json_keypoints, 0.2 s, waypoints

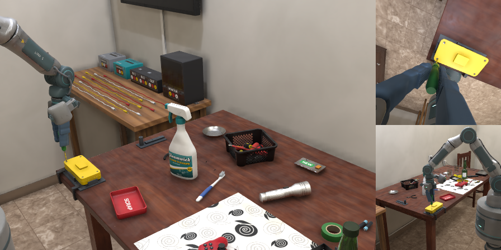R 497 -165 124, -8 10 -99, -67 -74 -2, 17. Base. Camera -770 -752 780, 90 9 -42, 8 -100 -5
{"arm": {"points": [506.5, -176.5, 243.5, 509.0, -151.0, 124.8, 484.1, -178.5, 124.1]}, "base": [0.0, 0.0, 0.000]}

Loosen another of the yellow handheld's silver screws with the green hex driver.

{"arm": {"points": [507.7, -176.2, 247.1, 503.4, -157.6, 128.2, 490.8, -173.8, 127.9]}}
